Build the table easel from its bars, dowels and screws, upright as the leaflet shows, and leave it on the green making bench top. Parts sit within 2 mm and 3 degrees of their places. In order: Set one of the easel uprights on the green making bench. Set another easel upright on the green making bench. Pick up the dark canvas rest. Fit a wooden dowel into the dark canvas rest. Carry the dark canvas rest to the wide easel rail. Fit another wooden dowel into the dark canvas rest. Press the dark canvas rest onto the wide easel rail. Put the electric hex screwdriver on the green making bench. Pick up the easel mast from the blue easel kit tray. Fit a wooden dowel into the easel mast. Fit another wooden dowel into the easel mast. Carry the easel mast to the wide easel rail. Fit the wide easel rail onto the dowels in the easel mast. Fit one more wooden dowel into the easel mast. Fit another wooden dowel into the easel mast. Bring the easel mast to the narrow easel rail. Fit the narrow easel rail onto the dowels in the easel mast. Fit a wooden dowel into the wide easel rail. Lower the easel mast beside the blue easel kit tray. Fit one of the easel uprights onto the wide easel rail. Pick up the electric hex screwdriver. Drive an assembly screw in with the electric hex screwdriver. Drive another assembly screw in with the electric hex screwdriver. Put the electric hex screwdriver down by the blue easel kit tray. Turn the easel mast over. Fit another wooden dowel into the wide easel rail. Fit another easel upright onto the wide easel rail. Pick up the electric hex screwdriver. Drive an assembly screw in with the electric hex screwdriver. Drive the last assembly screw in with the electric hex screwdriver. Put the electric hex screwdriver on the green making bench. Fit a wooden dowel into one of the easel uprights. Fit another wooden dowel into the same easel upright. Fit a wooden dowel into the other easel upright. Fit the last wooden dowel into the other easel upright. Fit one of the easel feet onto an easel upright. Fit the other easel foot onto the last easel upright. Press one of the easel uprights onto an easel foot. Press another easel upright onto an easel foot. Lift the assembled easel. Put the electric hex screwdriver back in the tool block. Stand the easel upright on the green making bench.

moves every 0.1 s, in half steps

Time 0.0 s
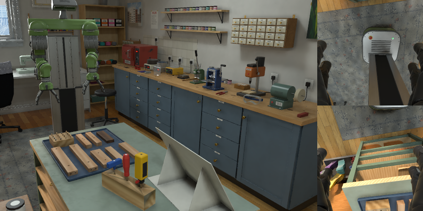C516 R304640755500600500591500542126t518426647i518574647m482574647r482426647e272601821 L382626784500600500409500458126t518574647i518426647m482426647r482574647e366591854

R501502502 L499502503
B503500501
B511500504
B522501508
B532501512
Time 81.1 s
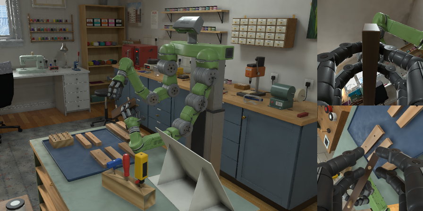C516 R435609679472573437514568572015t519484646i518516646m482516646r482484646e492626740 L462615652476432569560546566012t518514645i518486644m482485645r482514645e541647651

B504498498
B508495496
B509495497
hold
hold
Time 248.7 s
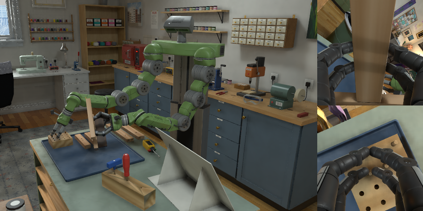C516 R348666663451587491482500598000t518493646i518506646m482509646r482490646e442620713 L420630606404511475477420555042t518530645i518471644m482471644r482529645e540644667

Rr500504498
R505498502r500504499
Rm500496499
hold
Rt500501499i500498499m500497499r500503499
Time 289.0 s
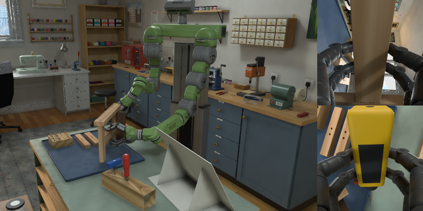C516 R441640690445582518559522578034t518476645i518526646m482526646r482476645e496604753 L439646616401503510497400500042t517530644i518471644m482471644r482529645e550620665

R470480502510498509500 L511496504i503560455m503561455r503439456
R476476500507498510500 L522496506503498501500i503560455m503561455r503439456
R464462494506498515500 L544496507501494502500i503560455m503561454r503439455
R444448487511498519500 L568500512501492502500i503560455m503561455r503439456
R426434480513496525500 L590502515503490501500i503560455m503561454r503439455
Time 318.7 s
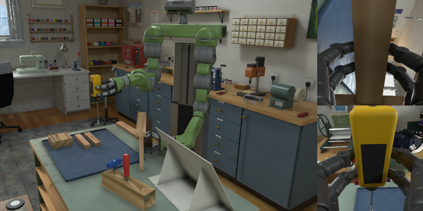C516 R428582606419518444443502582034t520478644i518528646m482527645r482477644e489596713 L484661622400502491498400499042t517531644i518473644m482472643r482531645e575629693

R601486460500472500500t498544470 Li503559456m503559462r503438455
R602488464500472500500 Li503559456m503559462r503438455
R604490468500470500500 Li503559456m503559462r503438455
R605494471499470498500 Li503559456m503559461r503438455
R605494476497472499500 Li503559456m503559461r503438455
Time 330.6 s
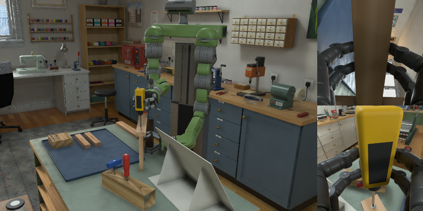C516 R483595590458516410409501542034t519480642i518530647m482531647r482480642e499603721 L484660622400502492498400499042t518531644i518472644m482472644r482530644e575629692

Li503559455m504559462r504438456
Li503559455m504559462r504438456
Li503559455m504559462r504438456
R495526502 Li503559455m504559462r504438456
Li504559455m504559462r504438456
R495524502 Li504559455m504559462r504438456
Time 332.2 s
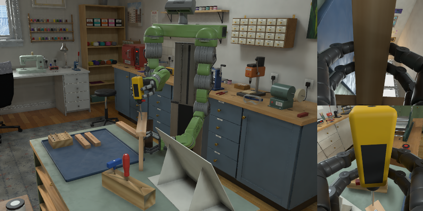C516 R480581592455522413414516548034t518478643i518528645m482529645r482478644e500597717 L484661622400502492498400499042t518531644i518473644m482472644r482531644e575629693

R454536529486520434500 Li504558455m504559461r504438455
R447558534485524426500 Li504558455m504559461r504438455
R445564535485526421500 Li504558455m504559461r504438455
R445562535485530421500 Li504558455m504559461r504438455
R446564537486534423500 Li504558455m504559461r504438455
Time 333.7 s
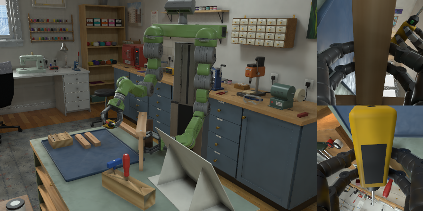C516 R436634618472577443591541511034t518478643i518528645m482529645r482479644e484606723 L484661622400502492498400499042t518531644i518473644m482472644r482531644e575629693

R447564534500564445500 Li504558455m504559461r504438456
R447562534501566447500 Li504558455m504559461r504438456
R447562534502568449500 Li504558455m504559461r504438456
R447564534503570453500 Li504558455m504559461r504438456
R447564534505572456500 Li504558455m504559461r504438456
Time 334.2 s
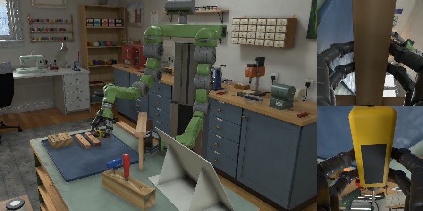C516 R422652627481589459587496452034t518478643i518528645m482529645r482479644e475606719 L484661622400502492498400499042t518531644i518473644m482472644r482531644e575629693

R445562533506574458500 Li504558455m504559461r504438456
R446560532507574462500 Li504558455m504559461r504438456
R451558532509572466500t501544470i500438454m500438456r500555452 Li504558455m504559461r504438456
R461546526508558473500 Li504558455m504559461r504438456
R475530518505540482500 Li504558455m504559461r504438456
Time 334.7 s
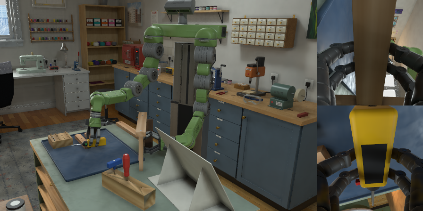C516 R409668635490596475540480410034t519478643i518529645m482529645r482479644e464603712 L484661622400502492498400499042t518531644i518473644m482472644r482531644e575629693

R487514510503522492500 Li504558455m504559461r504438456
R496502506 Li504558455m504559461r504438456
R499496503500502500500 Li504558455m504559461r504438456
Li504558455m504559461r504438456
Li504558455m504559461r504438456
Li504558455m504559461r504438456
R503498501 Li504558455m504559461r504438456
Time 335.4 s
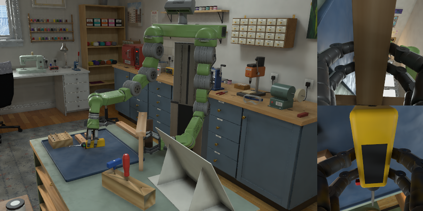C516 R408669636491597476533481408034t519478643i518529645m482529645r482479644e462602711 L484661622400502492498400499042t518531644i518473644m482472644r482531644e575629693

R503502501503500501500t499544470r500555451 Li504558455m504559461r504438456
R504508500508500503500 Li504558455m504559461r504438456
R505516498513500505500 Li504558455m504559461r504438456
R505524498518502507500 Li504558455m504559461r504438456
R504526498518502507500 Li504558455m504559461r504438456
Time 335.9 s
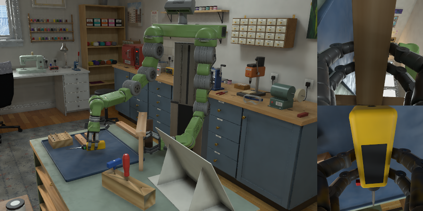C516 R409673636487598485533490406034t518478643i518529645m482529645r482479644e462600706 L484661622400502492498400499042t518531644i518473644m482472644r482531644e575629693

R504524498514502507500 Li504558455m504559461r504438456
R504518500 Li504558455m504559461r504438456
R503510501503500501500 Li504558455m504559461r504438456
R501506502 Li504558455m504559461r504438456
Li504558455m504559461r504438456
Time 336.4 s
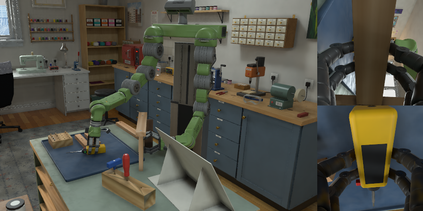C516 R409679636484598493532498405034t518478643i518529645m482529645r482479644e461598702 L484661622400502492498400499042t518531644i518473644m482472644r482531644e575629693

Li504558455m504559461r504438456
Ri501437455 Li504558455m504559461r504438456
R503498501 Li504558455m504559461r504438456
Li504558455m504559461r504438456
R503500501t501539476i501442465m501443466r501551460 Li504558455m504559461r504438456
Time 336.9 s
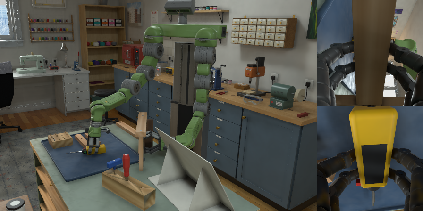C516 R409679635484598492532498405034t518478643i518529645m482529645r482479644e461598702 L484661622400502492498400499042t518531644i518473644m482472644r482531644e575629693

Rt500518492i500471491m500472491r500526488 Li504558455m504559461r504438456
Rt500499500i500499500m500499500r500500501 Li504558454m504559460r504438456
R501502502i500500499m500501500r500499500 Li504558454m504559460r504438456
Rt500499500i500501500 Li504558454m504559460r504438456
Rt500499500i500501500m500501500r500500499 Lt500451473i504558454m504559460r504438456
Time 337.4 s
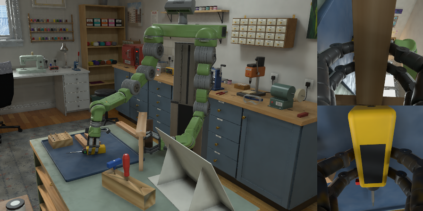C516 R409679635484598492533498405040t518475644i518531646m482532646r482476645e461598702 L484661622400502492498400499042t518531644i518473644m482472644r482531644e575629693

Rt500496500i500503500m500504500r500497500 Li504558454m505559460r504438456
Rt500487501i500510500m500511500r500485501 Li504558454m505559460r504438456
Rt500485502i500512500m500512500r500480502 Li504558454m505559460r504438456
Ri500508500m500507500r500486501 Li504558454m504559460r504438456
Rt501495502r500494501 Li504558454m504559460r504438456
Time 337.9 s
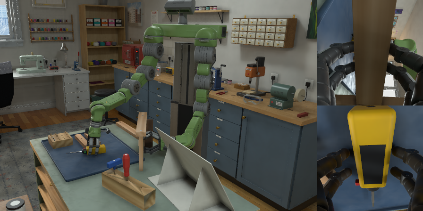C516 R409679635484598492532498405065t518460646i518542646m482542646r482459646e461598702 L484661622400502492498400499042t517531644i518473644m482472644r482531644e575629693

Rt501498501m500499501 Li504558454m504559460r504438456
Li504558454m504559460r504438456
Rt500499500 Li504558454m504559460r504438456
Li504558454m504559460r504438456
Li504558454m504559460r504438456
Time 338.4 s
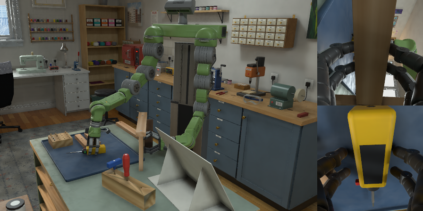C516 R409679635484598492532498405068t519458646i518542646m482542647r482458647e461598702 L484661622400502492498400499042t517531644i518473644m482472644r482531644e575629693

Li504558454m504559460r504438456
Li504558454m504559460r504438456
R501492502 L501494502i504558454m504559460r504438456
R501482502 L501486502i504558454m504559460r504438456
R501464502 L498466501504500500500i504558454m504559460r504438456
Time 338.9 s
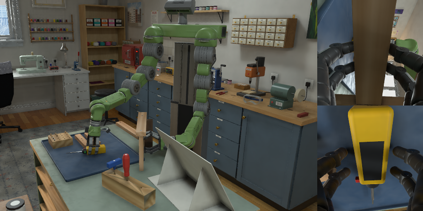C516 R409677635485598492532498405068t519458647i518542646m482541647r482458647e462598703 L484660622400503492497400498042t517531644i518472644m482471644r482530644e575629694

R502448504t500502500i500498501m500498500r500502500e504486505 L495442502512502501500i504559455m504560460r504438457e502502504
R498438510501492502500t500507500i500493501m500493500r500507500e502480505 L484420509529506502500t501452474i504559454m504561458r504439457e502504504
R490436517504482505500t500512500i500488500m500488500r500512500 L476412515551512502500i504559454m504561458r504439457
R475440528510464509500t500512500i500488500m500488500r500512500 L466406517567514499500i504559453m504561457r504439457
R459444540516444512500t500512500i500488500m500488500r500512500 L461410519579516496500i504559454m504561457r504439457
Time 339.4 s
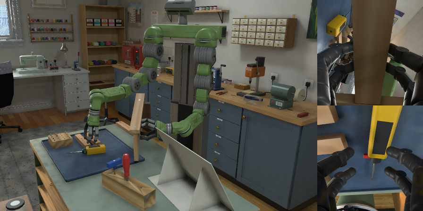C516 R405661639481598493551504414044t519471647i518531647m482530647r482469647e463595706 L477639625400505502495409459042t517530644i518472644m482471645r482529644e575629694

R446452550521428513500t500512500i500488500m500487500r500512500 L459416520585518494500i504559453m504561457r504439457
R441456554525422513500t500512500i500488500m500488500r500512500 L459422520583518490500i504559454m504561457r504439457
R442460556528420514500t500509497i500486496m500486496r500514496 L459430520581516486500i504559453m504561457r504439457
R442464558529420516500t500501500i500499500m500498500r500501500 L459438520582514484500i504559453m504561457r504439457
R442470556530420513500t500501500i500498500m500498500r500501500 L461450521581514480500i504559453m504561457r504439457
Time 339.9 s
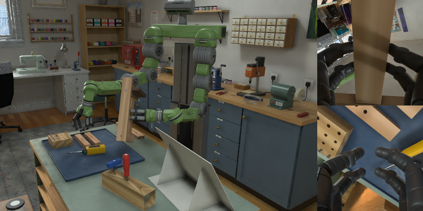C516 R389651653471596499592527472018t519483646i518517646m482516646r482483645e459591711 L466622631403508521477465409042t517530644i518472644m482471645r482530644e569628684

R442478556533420512500t500518493i500475489m500475488r500525489 L461460521579514476500i504559453m504561457r504439457
R442486556535420511500t500500501i500500501m500500501r500499501e481480512 L461474519578514473500i504559453m504561457r504439457e478492475
R442496556535422511500t500496502i500504502m500506502r500496502e485482515 L459484520577512471500i504559453m504560457r504439457e461488460
R442504556537422510500 L461498519575512467500i504559454m504560457r504439457e461486460
R442508558539424509500 L461508519573512463500i504559454m504560458r504438457e460482463
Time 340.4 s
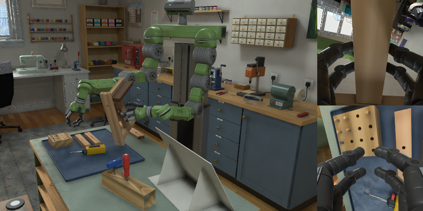C516 R372649668462592505581531549014t519484646i518515646m482515646r482485646e455587716 L454619637409511540468541415042t517530644i518472644m482472645r482530645e560625673

R444514557540424507500e480510513 L461520521571510462500i504559454m504560458r504438457e459482466
R443522555540424507500e480516513 L461528519569510459500i504559454m504560458r504438457e457480466
R445526555540428507500e479510511 L461538521568508455500i504559454m504560458r504438456
R450526550539434505500e480514509 L461544519565508454500i504559454m504559458r504438456e475482483
R462520538530450504500e484516507 L463548521561506454500i504559454m504559458r504438456e453472468
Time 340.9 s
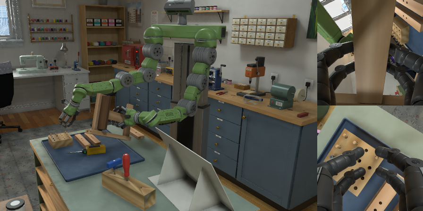C516 R356656682453588510532506595015t519484647i518515646m482516646r482484646e450589719 L443630642418515555492593463042t517531644i518472644m482472645r482531645e549620665

R478512525521468504500e489510505 L466546517555506456500i504559454m504559458r504438456e450466465
R490502513510484502500 L475532513540504467500i504559454m504559458r504437456e459468470
R501500506503494501500 L487524510523502479500i504559455m504559458r504438456
L495506504510502489500i504558455m504559458r504437456
Li503558455m504559458r504437456
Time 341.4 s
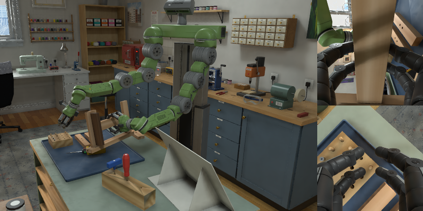C516 R354657684451587511521500598015t519484647i518515646m482516646r482484646e449591720 L437638645424516563514599492042t517531644i518473644m482472645r482531645e540614659

Li503558455m504559458r504437456
Li503558455m504559458r504437456
Li503558455m504559458r504437456
L504496500i503558455m504559458r504437456
R504496500 Li503558455m504559458r504437456
R506496499 L506496499i503558455m504559458r504437456
Li503558455m504559458r504437456
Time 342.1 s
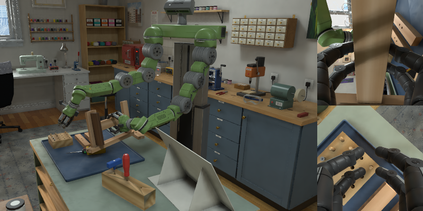C516 R354657684451587511522500598015t519484647i518515646m482516646r482484646e449591720 L438638645424516563514599491042t517531644i518473644m482472645r482531645e540614659

R505496502 Li503558455m504559458r504437456
Li503558455m504559458r504437456
Lt501452475i503558455m504559458r504437456
R503500501 Li503558455m504559458r504437456
R501504502 Li503558455m504559457r504437455
R502512504 Li503558455m504559457r504437455
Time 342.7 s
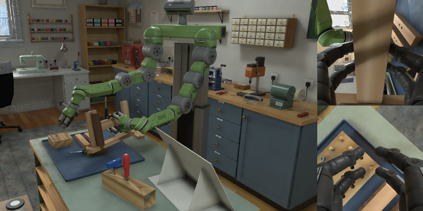C516 R354658684451586511522500598015t519484647i518515646m482516646r482484646e448591720 L438638645424516563514599491042t518531644i518473644m482472645r482531645e540614659

R500522504 Li503558455m504559457r504437455
R500528504 Li503558455m504559457r504437455
R499524503 Li503558455m504559457r504437455
R502520504500498500500 Li503558455m504559457r504437455
R503514503 Li503558455m504559457r504437455
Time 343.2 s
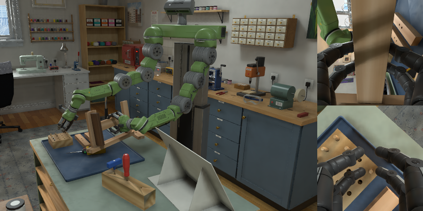C516 R353665685451587511521500598015t519484647i518515646m482516646r482484646e447592720 L438638645424516563514599491042t518531644i518473644m482472645r482531645e540614659

R505508502 Li503558455m504559457r504437455
Li503558455m504559457r504437455
Li503558455m504559457r504437455
Rt500502500i500499500m500499500r500501500 Li504558455m504559457r504437455
Rt500505500i500496500m500496500r500504500 Li504558455m504559457r504437455
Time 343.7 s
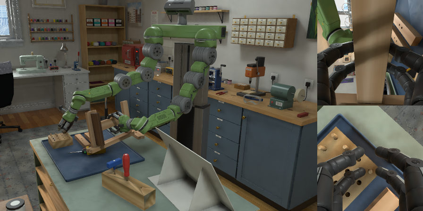C516 R353666685451587510521500598015t519484647i518515646m482516646r482484646e447593720 L438638645424516563514599491042t518531644i518473644m482472645r482531645e540614659

Rt500505500 Li504558455m504559457r504437455
Rt500505500i500496500m500496500r500504500 Li504558455m504559457r504437455
Rt500505500i500496500m500496500r500504500 Li504558455m504559457r504437455
Rt500505500i500496500m500496500r500504500 Li504558455m504559457r504437455
Rt500505500i500496500m500496500r500504500 Li504558455m504559457r504437455
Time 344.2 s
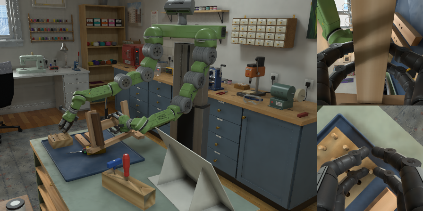C516 R353666685451587510521500598001t519493647i518509646m482512646r482489646e447593720 L438638645424516563514599491042t518531644i518473644m482472645r482531645e540614659

Ri500495500m500500501r500499500 Li504558455m504559457r504437455
Rt500501500i500499500m500499500r500501500 Li504558455m504559457r504437455
Rt500504497i500494497m500494497r500506497 Li504558455m504559457r504437455
Rt500503498i500496497m500495498r500506498 Li504558455m504559457r504437455
Rt500503498i500495498m500495498r500506498 Li504558455m504559457r504437455
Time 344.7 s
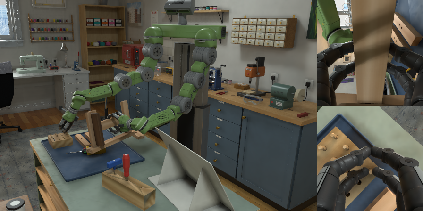C516 R353666685451587510521500598000t519495646i518507646m482510646r482490646e447593720 L438638645424516563514599491042t518531644i518473644m482472645r482531645e540614659

Ri500496499 Li504558455m504559457r504437455
Li504558455m504559457r504437455
R503496503i500496498r500505498 Li504558455m504559457r504437455
R503490503 Li504558455m504559456r504437455
R503478501 Li504558455m504559456r504437455
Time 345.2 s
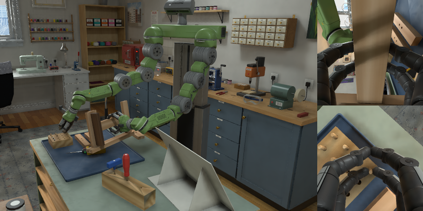C516 R353666685451587510521500598000t519495646i518507646m482511646r482490646e447593720 L438638645424516563514599491042t518531644i518473644m482472645r482531645e540614659

R503464501 Li504558455m504559456r504437455
R506450499 Li504558455m504559456r504437454
R510440498 Li504558455m504559456r504437454
R516430486 Li504558455m504559456r504437455
R527426473499500498500 Li504558455m504559456r504437455
